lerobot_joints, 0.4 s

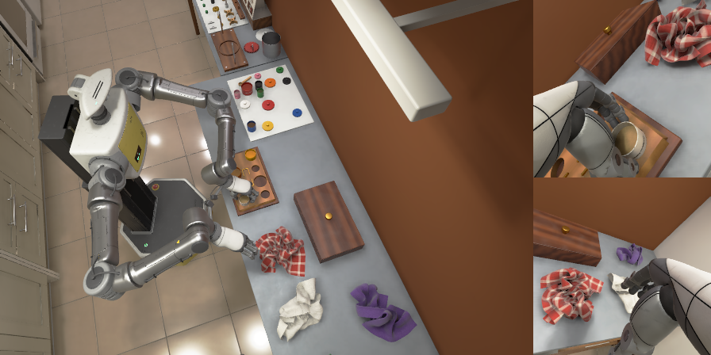R joints 46 93 -25 102 -102 79 -141, 577 -458 1116, 0 0 -100, 97 -26 0, 104, tips 9 -10 133, 25 112 135, 7 113 135, -11 113 131. L joints 81 10 -68 84 -138 90 -96, 571 -179 898, -1 0 -100, -100 3 1, 52, tips 13 -16 134, 26 -84 135, 7 -84 136, -11 -45 63. Torso joints 692. Base. Camera 723 -833 2366, -3 46 -89, 100 1 -3
{"right_j1.pos": 46.4, "right_j2.pos": 92.6, "right_j3.pos": -24.6, "right_j4.pos": 101.6, "right_j5.pos": -102.4, "right_j6.pos": 78.5, "right_j7.pos": -141.3, "right_grip.pos": 100, "right_thumb_x.pos": 8.8, "right_thumb_y.pos": -10.0, "right_thumb_z.pos": 133.1, "right_index_x.pos": 24.9, "right_index_y.pos": 112.2, "right_index_z.pos": 134.9, "right_middle_x.pos": 6.5, "right_middle_y.pos": 112.7, "right_middle_z.pos": 135.3, "right_ring_x.pos": -11.4, "right_ring_y.pos": 113.1, "right_ring_z.pos": 131.3, "left_j1.pos": 80.5, "left_j2.pos": 10.2, "left_j3.pos": -68.3, "left_j4.pos": 84.1, "left_j5.pos": -138.3, "left_j6.pos": 90.5, "left_j7.pos": -96.5, "left_grip.pos": 50, "left_thumb_x.pos": 12.8, "left_thumb_y.pos": -15.5, "left_thumb_z.pos": 134.4, "left_index_x.pos": 25.8, "left_index_y.pos": -83.7, "left_index_z.pos": 135.5, "left_middle_x.pos": 7.1, "left_middle_y.pos": -84.3, "left_middle_z.pos": 135.8, "left_ring_x.pos": -10.9, "left_ring_y.pos": -45.0, "left_ring_z.pos": 63.2, "t1.pos": 691.6, "forward.pos": 0.0, "left.pos": 0.0, "turn_left.pos": 0.0}

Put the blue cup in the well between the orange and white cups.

{"right_j1.pos": 46.3, "right_j2.pos": 92.6, "right_j3.pos": -24.6, "right_j4.pos": 101.6, "right_j5.pos": -102.4, "right_j6.pos": 78.5, "right_j7.pos": -141.2, "right_grip.pos": 100, "right_thumb_x.pos": 8.8, "right_thumb_y.pos": -9.9, "right_thumb_z.pos": 133.1, "right_index_x.pos": 24.9, "right_index_y.pos": 112.2, "right_index_z.pos": 134.9, "right_middle_x.pos": 6.5, "right_middle_y.pos": 112.7, "right_middle_z.pos": 135.4, "right_ring_x.pos": -11.4, "right_ring_y.pos": 113.0, "right_ring_z.pos": 131.4, "left_j1.pos": 81.5, "left_j2.pos": 11.1, "left_j3.pos": -65.8, "left_j4.pos": 85.3, "left_j5.pos": -137.2, "left_j6.pos": 92.4, "left_j7.pos": -98.2, "left_grip.pos": 50, "left_thumb_x.pos": 12.8, "left_thumb_y.pos": -16.5, "left_thumb_z.pos": 134.4, "left_index_x.pos": 25.8, "left_index_y.pos": -84.6, "left_index_z.pos": 135.5, "left_middle_x.pos": 7.0, "left_middle_y.pos": -85.3, "left_middle_z.pos": 135.7, "left_ring_x.pos": -10.9, "left_ring_y.pos": -43.0, "left_ring_z.pos": 70.2, "t1.pos": 692.1, "forward.pos": 0.0, "left.pos": 0.0, "turn_left.pos": 0.0}
